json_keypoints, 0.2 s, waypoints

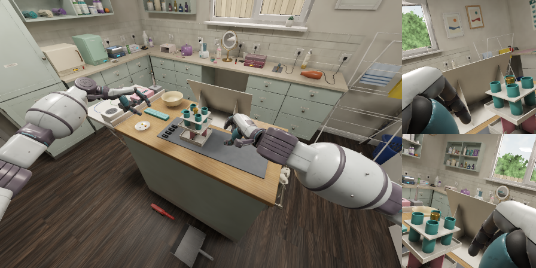R 596 -111 216, 39 37 -84, 92 -5 40, 32, tips 22 22 153, 22 94 154, 8 54 93. L 801 310 213, -4 -56 -83, -60 68 -43, 27, tips 21 -25 153, 23 -91 155, 8 -54 93. Base. Head 0 43. Camera 131 0 649, 73 0 -68, 0 -100 0
{"right": {"points": [549.5, -155.2, 317.5, 572.4, -109.4, 205.9, 619.7, -111.9, 226.6], "thumb": [21.8, 22.0, 153.0], "index": [21.7, 94.3, 154.2], "middle": [8.1, 54.0, 92.5]}, "left": {"points": [806.2, 377.0, 312.9, 787.0, 325.9, 203.4, 815.4, 294.0, 223.5], "thumb": [21.3, -24.8, 153.4], "index": [22.6, -90.7, 155.3], "middle": [8.2, -54.0, 92.5]}, "base": [0.0, 0.0, 0.000], "head": [0.003, 0.750]}

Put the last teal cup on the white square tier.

{"right": {"points": [526.2, -170.9, 311.8, 554.3, -125.9, 201.1, 600.8, -130.0, 223.3], "thumb": [21.7, 21.6, 153.0], "index": [21.6, 94.1, 154.2], "middle": [8.1, 54.1, 92.8]}, "left": {"points": [806.7, 377.3, 312.6, 787.4, 326.3, 203.1, 815.8, 294.3, 223.2], "thumb": [21.4, -24.7, 153.4], "index": [22.5, -90.7, 155.3], "middle": [8.1, -54.2, 91.9]}, "base": [0.1, 0.1, 0.000]}
